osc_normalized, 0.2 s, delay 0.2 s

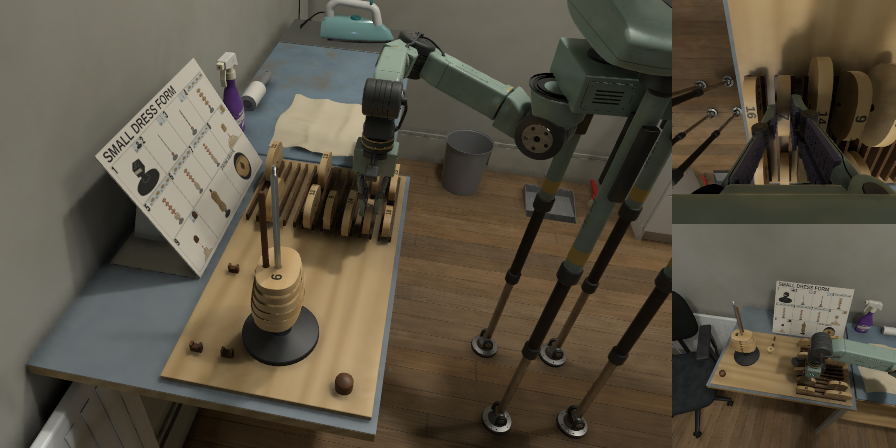R 610 197 74, 0 3 -100, 99 -11 0, 14. Base. Camera 643 1059 756, 3 -76 -65, -100 -8 4

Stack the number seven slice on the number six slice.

[-0.003, -0.003, 0.150, 0.000, 0.000, 0.000, 1.00, 0.000, 0.000, 0.000]
